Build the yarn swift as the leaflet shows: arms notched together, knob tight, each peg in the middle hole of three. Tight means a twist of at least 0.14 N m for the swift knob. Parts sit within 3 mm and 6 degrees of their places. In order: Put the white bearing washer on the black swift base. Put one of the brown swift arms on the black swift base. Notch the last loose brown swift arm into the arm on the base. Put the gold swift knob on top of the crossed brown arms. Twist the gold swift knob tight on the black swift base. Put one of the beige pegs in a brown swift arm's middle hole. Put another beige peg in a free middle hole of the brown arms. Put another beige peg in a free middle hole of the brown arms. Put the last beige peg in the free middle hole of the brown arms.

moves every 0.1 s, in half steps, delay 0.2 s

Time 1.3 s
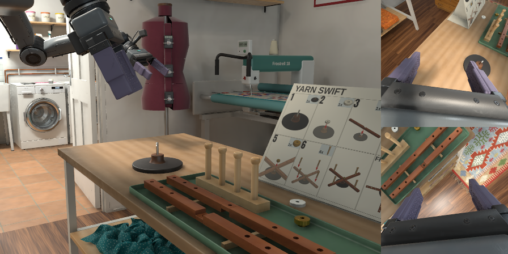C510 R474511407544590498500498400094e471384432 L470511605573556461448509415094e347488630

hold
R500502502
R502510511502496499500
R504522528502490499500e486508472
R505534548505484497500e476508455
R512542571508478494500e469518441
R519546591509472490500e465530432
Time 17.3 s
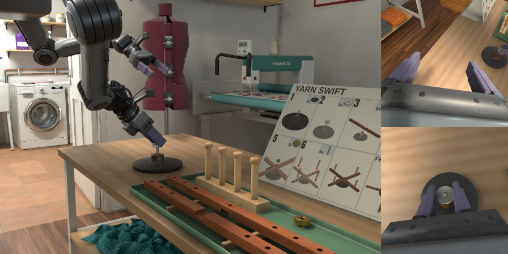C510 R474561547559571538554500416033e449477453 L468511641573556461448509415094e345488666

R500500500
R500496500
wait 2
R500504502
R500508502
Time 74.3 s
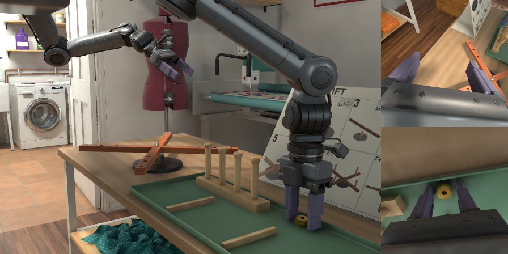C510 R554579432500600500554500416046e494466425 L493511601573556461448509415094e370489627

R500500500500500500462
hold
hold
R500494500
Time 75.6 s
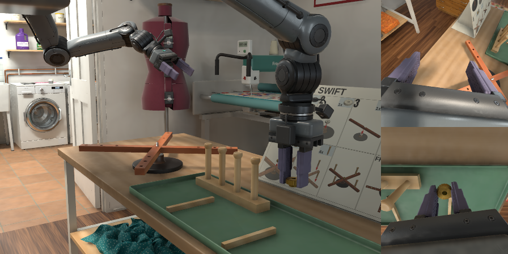C510 R549558439501600500571499429029e491452411 L493511601573556461448509415094e370489627

R465446545502476500500
R471462536500482502500
R480476524500488502500
R491490510
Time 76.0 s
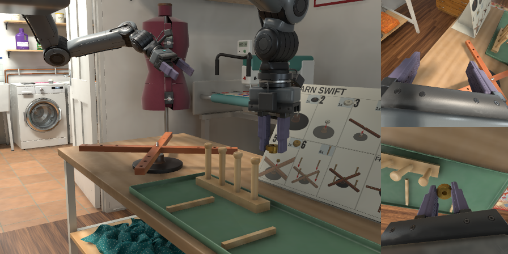C510 R541544449501600500584499445029e489444406 L493511601573556461448509415094e370489627

R500498502
hold
hold
hold
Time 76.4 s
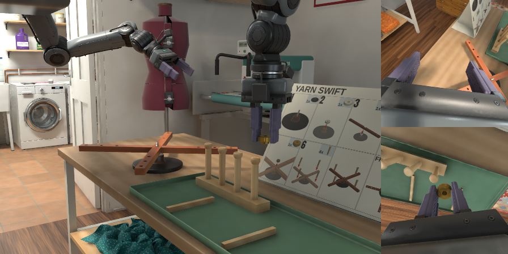C510 R538541452500600500586500450029e489443406 L493511601573556461448509415094e370489627

hold
B500506500
B500516500
B500528500
B500539500
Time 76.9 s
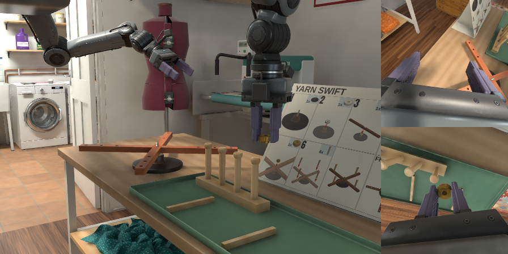C510 R538540453500600500586500449029e489443407 L493511602573556461448509415094e370489627

B500548500
B500555500
B500561500
B500564500
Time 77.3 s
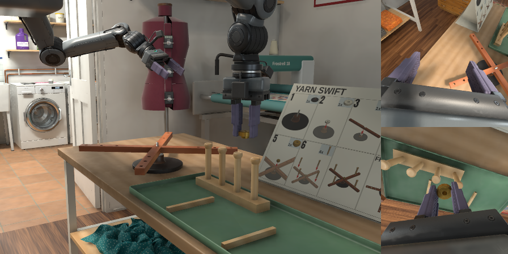C510 R528540468500600500586500450029e480443420 L483511618573556461448509415094e361489641

B500564500
B500563500
B500560500
B500554500
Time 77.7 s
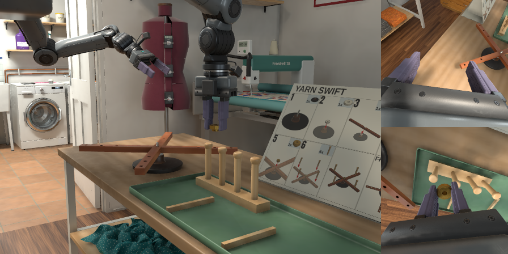C510 R512541492500600500586500450029e465443443 L467511642573556461448510415094e346489664

B500546500
B500537500
B500527500
B500516500
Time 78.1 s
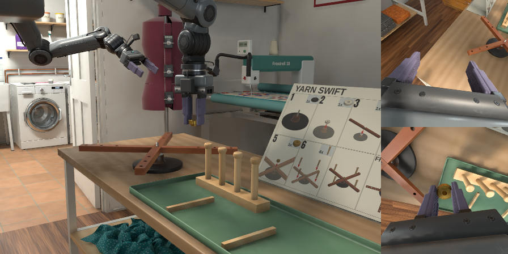C510 R499541512500600500586500450029e452443464 L455511661573556461448510415094e333489684

hold
hold
hold
hold
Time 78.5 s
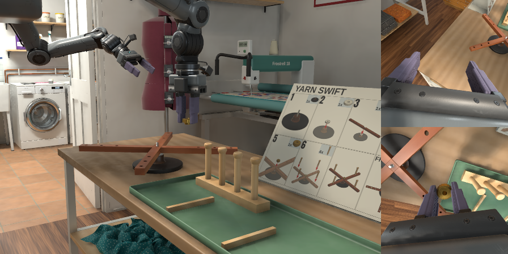C510 R496541517500600500586500450029e448443471 L451511666573556461448509415094e329489691

hold
hold
hold
R483500521500492500500
R465500543500486500500
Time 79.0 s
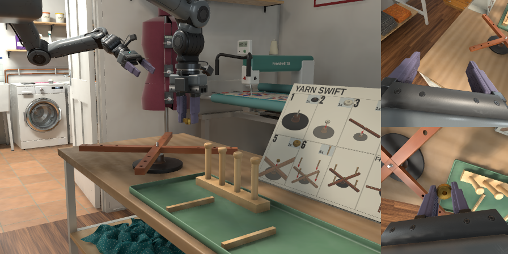C510 R497541516500600500586500450029e448443470 L452511666573556461448509415094e329489691

R448506562500480500500
R440512572500474500500
R437516575500474502500
R439520574500476502500
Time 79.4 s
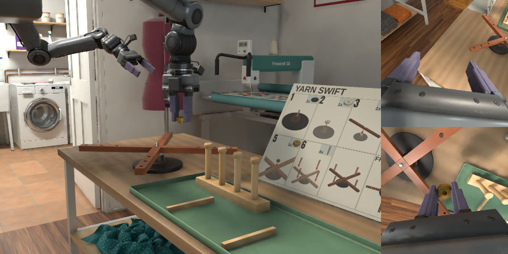C510 R490541524500600500591500458029e448445471 L452511666573556461448509415094e329489691

R444524569500480500500
R451528558502484500500
R468530538
R486530517500498500500
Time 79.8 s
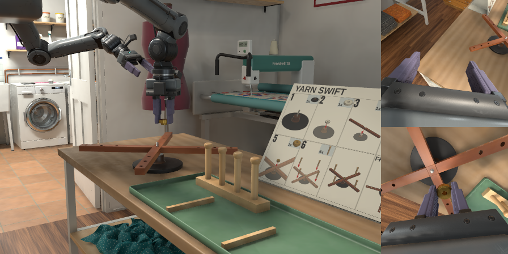C510 R477545541500600500597500475029e450453477 L452511666573556461448510415094e329489691

R497518503
hold
R500500498
R500500500
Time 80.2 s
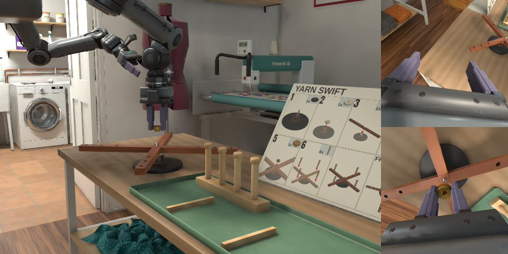C510 R472551546500600500598500479029e451458480 L452511666573556461448510415094e329489691

R500502500
R500510500
R500518500
R500522502
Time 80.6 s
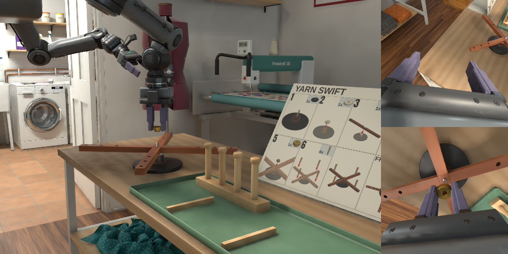C510 R472552546500600500598500479029e451458480 L452511666573556461448509415094e329489691

R501522502
R502524500
R500526500
R500520500
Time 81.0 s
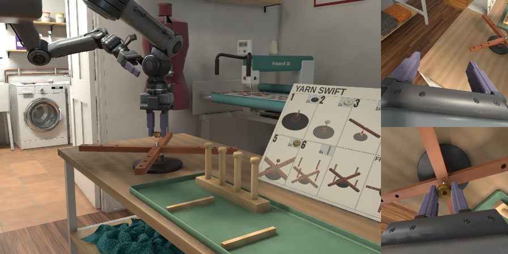C510 R472557546500600500598500479029e450460481 L452511666573556461448509415094e329489691

R500512500
hold
hold
R500508500
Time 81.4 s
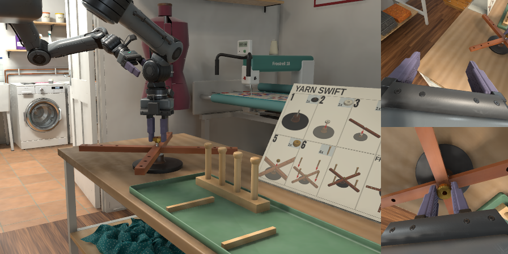C510 R472560546500600500598500479029e450462482 L452511666573556461448510415094e329489691

R500514500
hold
hold
hold
hold
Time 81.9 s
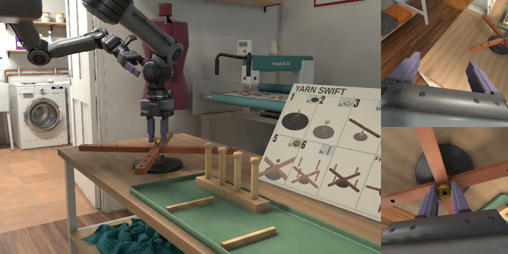C510 R472562546499600500598501479029e450463483 L452511666573556461448509415094e329489691

R502500500500542498500
R502500500500586498500
R502500500500600500500
R502500500500600500500
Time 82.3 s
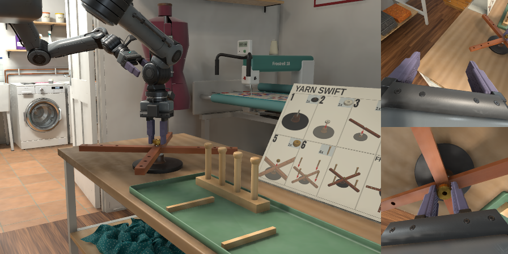C510 R472562546500600500594500467029e450463482 L452511666573556461448509415094e329489691

R502500500500600498500
R502500500500600500500
R502500500500602500500
R500500500498602500500
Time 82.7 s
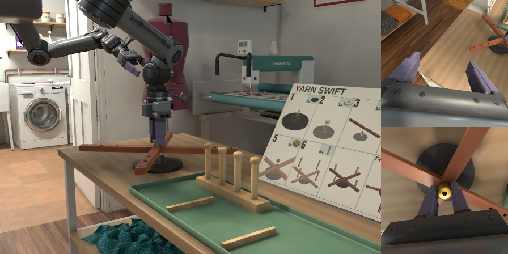C510 R472562546500600500545500411029e448465482 L452511666573556461448509415094e329489691

R500500500498600500500
R500500500500600500500
R500500500500600500500
R500500502500600500500
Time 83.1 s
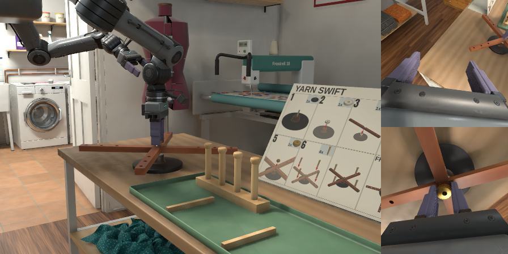C510 R472562546500600500470500405029e446467482 L452511666573556461448509415094e329489691

R500500502500600500500
R500500502500602500500e500504502
R500500502500602500500e503498503
R500500502500600500500
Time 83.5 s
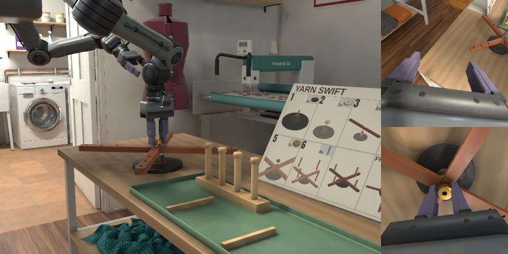C510 R472562546500600500412500452029e444470482 L452511666573556461448509415094e329489691

R500500502500600500500
R500500502500602500500e503498503
R500500502500602500500
R501500502500600500500e501502502
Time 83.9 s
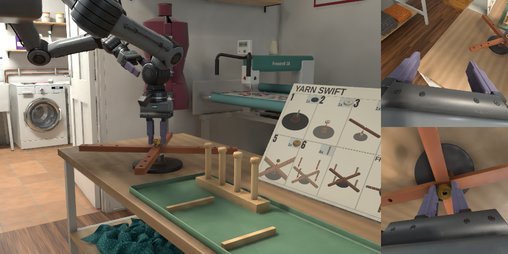C510 R472562545500600500404500526029e444471482 L452511666573556461448509415094e329489691

R501500502500600500500e506496501
R501500502500600500500
R501500502500600500500
R501498502500602500500
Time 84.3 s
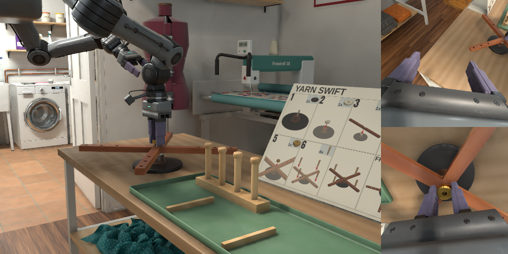C510 R472562546500600500449500586029e445470482 L452511666573556461448509415094e329489691

R501498502500602500500
R501498502500594500500
R501498502500558500500
R501498502500520500500
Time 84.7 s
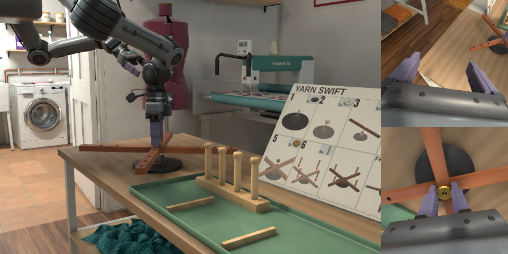C510 R472562546500600500523500597029e443472482 L452511666573556461448509415094e329489691

hold
hold
R501498502500500500514
R501498502500500500511
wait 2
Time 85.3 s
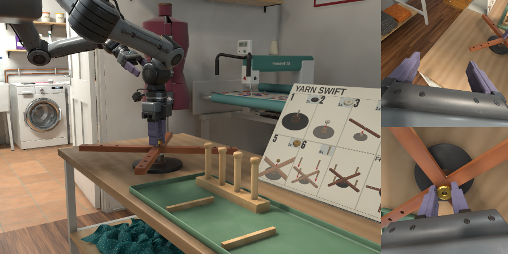C510 R472562546500600500548500588029e442473483 L452511666573556461448509415094e329489691

hold
hold
R500502498500476500500
R500502498500434500500
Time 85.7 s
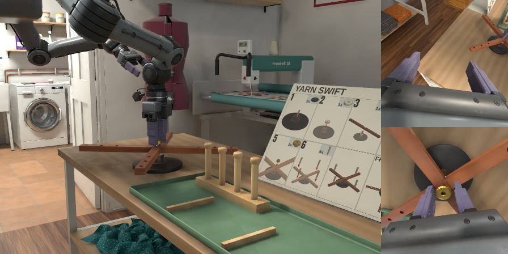C510 R472562546500600500548500588040e442473483 L452511666573556461448510415094e329489691

R500500500500406500500
R500498500500398500500
R500500500500398500500
R500500500500398500500
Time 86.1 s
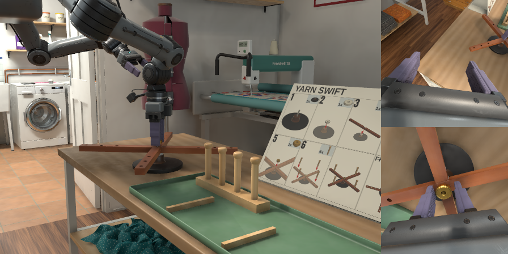C510 R472562546500600500508500600040e443472482 L452511666573556461448509415094e329489691

R498500500500398500500
R500500500500398500500
R500500500500400500500
R500500500500398500500
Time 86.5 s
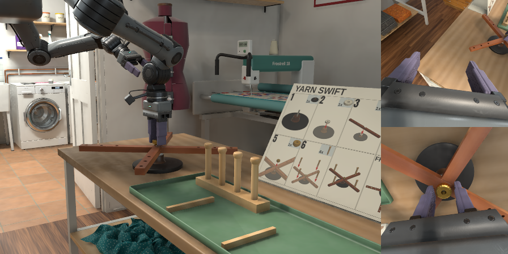C510 R472562546500600500435500576040e445469482 L452511666573556461448510415094e329489691

R500500498500398500500
R500500500500398500500
R500500500500398500500
R500500500500398500500
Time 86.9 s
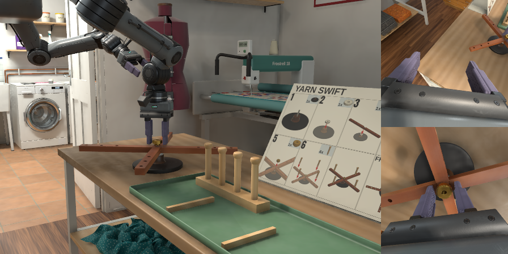C510 R472562546500600500400500509040e447467482 L452511666573556461448509415094e329489691

R500500500500398500500
R500498500500398500500
R500498500500398500500
R500500500500398500500e510486502
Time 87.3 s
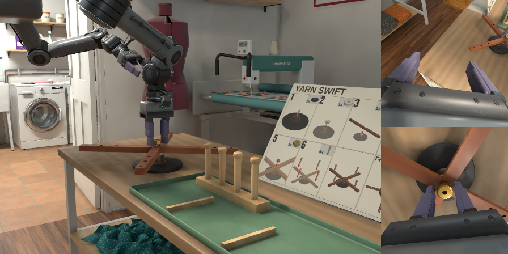C510 R472562546500600500423500437040e449465482 L452511666573556461448509415094e329489691

R500502500500398500500
R500500500500398500500
R498500500500398500500
R500500500500398500500
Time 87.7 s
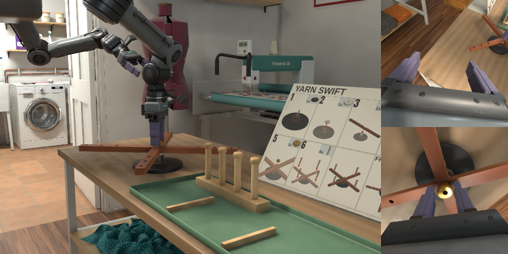C510 R472562546500600500489500401040e450462483 L452511666573556461448510415094e329489691

R500500500500398500500
R502500500500400500500
R500500500500398502500
R500500500500398502500
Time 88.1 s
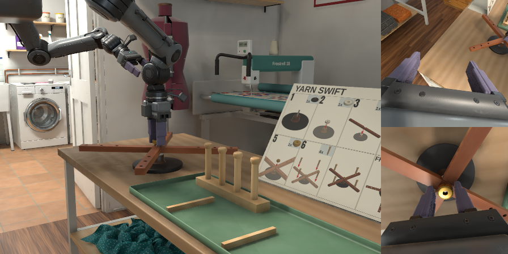C510 R472562546500600500562500422040e452460483 L452511666573556461448509415094e329489691

R500500500500398500500
R500500500502398500500
R500500500502398500500
R502498500500398500500
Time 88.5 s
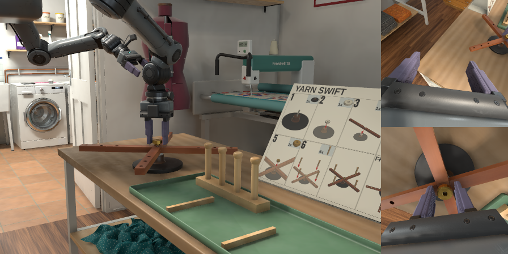C510 R472562546500600500599500488040e453459484 L452511666573556461448510415094e329489691

R500500500500412500500
R500500500500440500500
R500500498500466500500
hold
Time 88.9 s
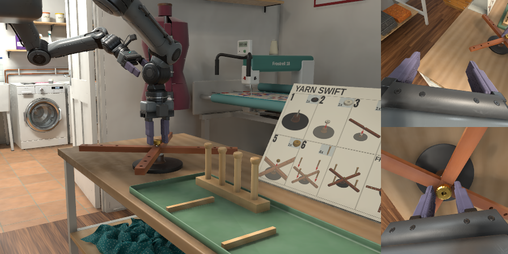C510 R472562546500600500582500558040e454457484 L452511666573556461448510415094e329489691

hold
hold
R500500500500500500460
hold
hold
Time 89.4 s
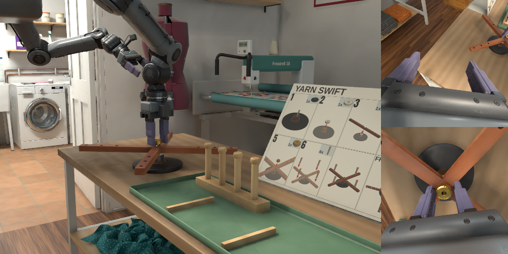C510 R472562546500600500572500569040e454457484 L452511666573556461448509415094e329489691

hold
hold
hold
R502500500500524500500
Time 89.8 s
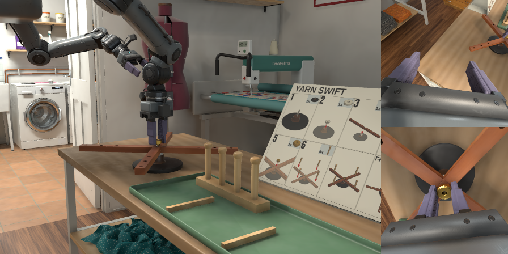C510 R472562546500600500572500570029e454457484 L452511666573556461448509415094e329489691

R502500500500566500500
R502500500500596500500
R502500500500604500500
R502500500500604500500
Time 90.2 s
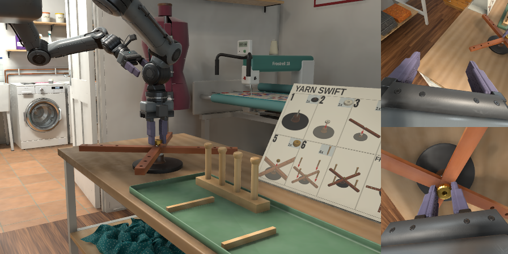C510 R472562546500600500590500543028e454457484 L452511666573556461448509415094e329489691

R502500500500604500500
R502500500498604500500
R502500500498606500500e500504502
R500500500500606500500
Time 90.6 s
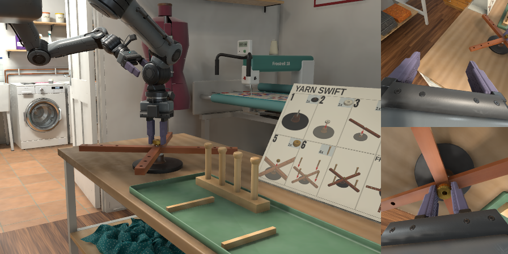C510 R472562546500600500594500466028e452459483 L452511666573556461448509415094e329489691

R500500502500604498500
R500500502499604498500
R500500502500604500500
R500500502500604500500
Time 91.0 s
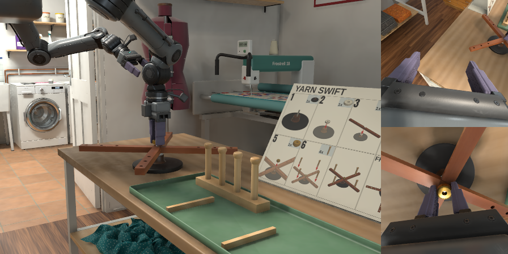C510 R472562546500600500541500409028e451460483 L452511666573556461448509415094e329489691

R500498502500604500500
R500498502500606500500
R500498502500604500500
R500498502500604500500
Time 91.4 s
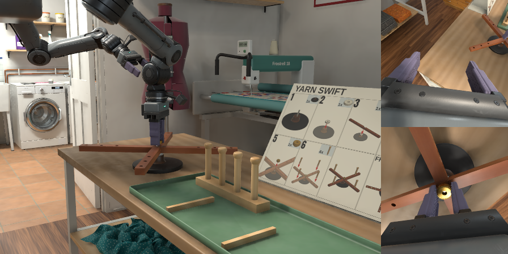C510 R472562546500600500463500407028e450463482 L452511666573556461448509415094e329489691

R501498502500604500500
R501498502500604500500
R501498502500606500500
R501498502500606500500
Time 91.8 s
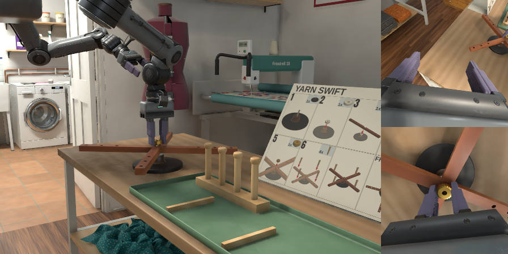C510 R472562546500600500408500461028e448465482 L452511666573556461448509415094e329489691

R501498502500604500500
R501498502500604500500
R501498502500604500500
R501498502500604498500e496504499
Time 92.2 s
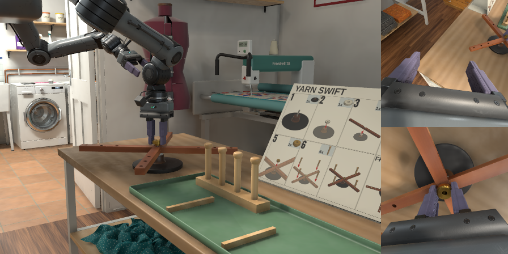C510 R472562546500600500408500539028e446467482 L452511666573556461448509415094e329489691

R501498502500606498500
R501498502500606500500
R501498502500604500500
R501498502500604500500
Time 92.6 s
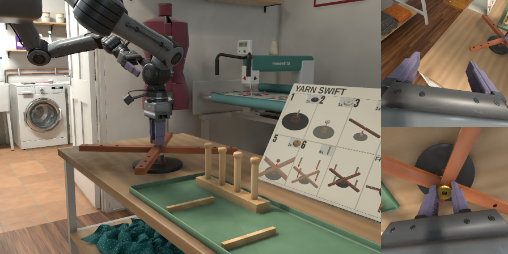C510 R472562546500600500464500593028e445469482 L452511666573556461448509415094e329489691

R501498502500604500500
R501498502500582500500
R501498502500538500500
hold
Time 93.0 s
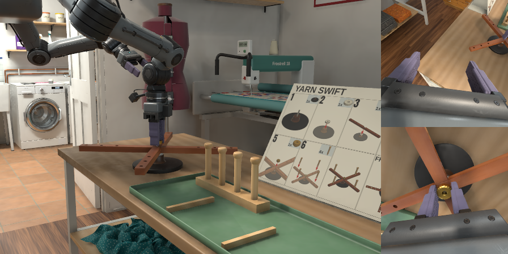C510 R472562546500600500539500592028e443472482 L452511666573556461448509415094e329489691

R501498502500500500500
hold
R502498500500500500514
R502498500500500500512
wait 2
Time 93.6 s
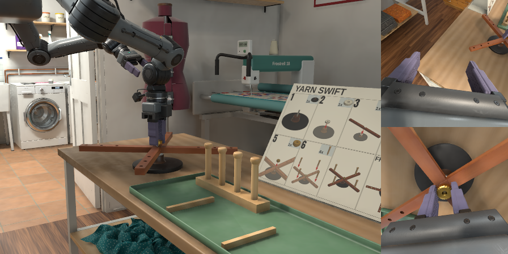C510 R472562546500600500548500588028e442473482 L452511666573556461448509415094e329489691

hold
R498500500
R498500500500476500500
R500500500500434500500
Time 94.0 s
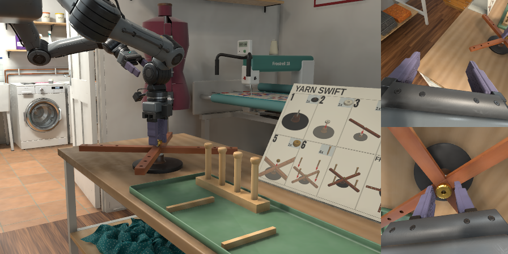C510 R472562546500600500548500588040e442473483 L452511666573556461448509415094e329489691

R500500500500408500500
R500500500500400500500
R500500500500398500500
R500500500500398500500
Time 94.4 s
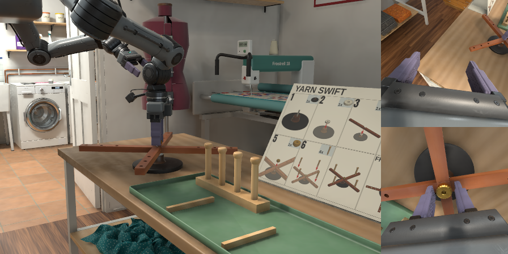C510 R472562546500600500498500600040e443471482 L452511666573556461448509415094e329489691

R500500500500398500500
R500500500500398500500
R500500500500398500500
R500500500500398500500
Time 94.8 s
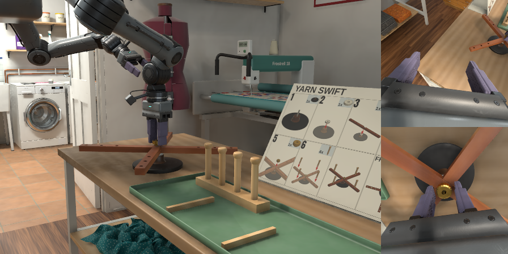C510 R472562546500600500428500570040e445469482 L452511666573556461448510415094e329489691

R500500500500398500500
R500500500500398500500
R500500500500398500500
R500498500500398500500
